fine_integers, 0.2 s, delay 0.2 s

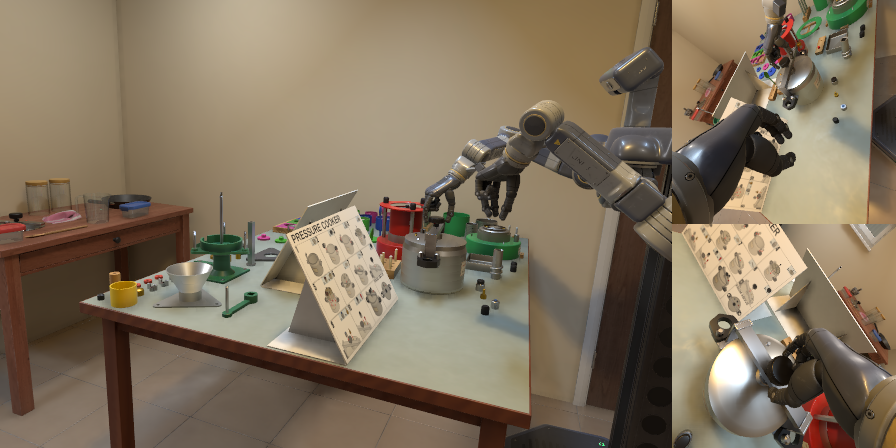R 532 13 218, 0 -1 -100, 88 47 0, 36, tips 15 12 124, 15 82 126, 6 43 74, -10 41 65, -22 39 59. L 358 351 312, 0 0 -100, -62 79 0, 21, tips 15 -29 124, 24 -65 125, 6 -65 126, -10 -40 66, -22 -39 60. Base. Camera 369 1457 493, 32 -92 -21, -94 -33 4
53198,1324,21827,16125,26875,-144,3588,1487,1157,12442,1548,8158,12569,636,4331,7367,-984,4112,6455,-2158,3938,5875,35845,35126,31186,-10245,29638,42,2066,1481,-2910,12424,2403,-6477,12545,580,-6477,12555,-980,-3980,6575,-2150,-3861,5971,0,0,0

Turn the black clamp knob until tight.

53315,1365,21823,6708,30701,-53,3559,1482,1156,12443,1547,8220,12565,637,4332,7385,-985,4012,6581,-2132,3941,5896,35879,35152,31209,-10242,29640,53,2113,1471,-2918,12426,2401,-6482,12543,582,-6471,12558,-986,-4030,6549,-2106,-3909,5937,-4,0,0
